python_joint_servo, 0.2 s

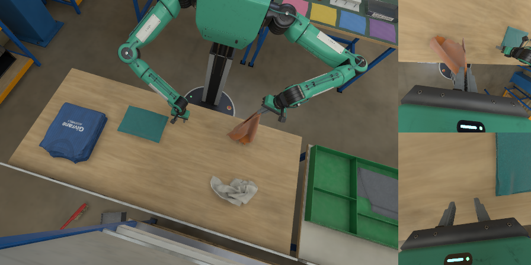R joints 59 32 -104 95 58 -65 74, 482 -130 890, 0 0 -100, 0 -100 0, 43. L joints 61 74 -63 124 96 -77 47, 456 297 1216, 1 -35 -94, 1 -94 35, 3. Torso joints 890. Base. Camera 1034 64 2123, -38 -4 -93, -28 96 8
right.servo_j([1.038, 0.551, -1.814, 1.656, 1.019, -1.126, 1.291])
right.gripper.move(0.043)
left.servo_j([1.058, 1.291, -1.101, 2.161, 1.675, -1.349, 0.822])
left.gripper.move(0.003)
torso.move(0.890)
base.move(0.000, 0.000, 0.000)

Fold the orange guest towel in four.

right.servo_j([1.041, 0.554, -1.813, 1.661, 1.021, -1.130, 1.292])
left.servo_j([1.173, 1.224, -1.081, 2.190, 1.693, -1.498, 0.946])
left.gripper.move(0.006)
torso.move(0.887)
